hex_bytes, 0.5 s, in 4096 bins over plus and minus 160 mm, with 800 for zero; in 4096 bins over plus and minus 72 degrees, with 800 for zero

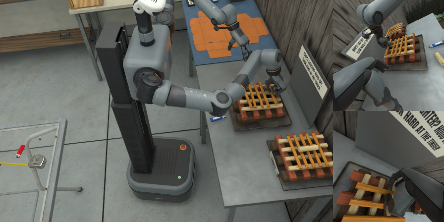R 423 1157 1023, -35 94 -3, 90 32 -29, 0, tips 17 34 107, 25 56 109, 6 45 64, -13 42 57. L 291 1096 1267, 0 100 0, -68 0 74, 96, tips 17 13 122, 29 -106 123, 6 -107 124, -13 -40 66. Base. Camera 2100, -7 77 63, 100 9 0

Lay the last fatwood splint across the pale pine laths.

7F98498B280E8027FDFEE7F37DA80E7FF8208068008008007FE8117F3800800800800800800000800800800800800800800800800800800800800800800
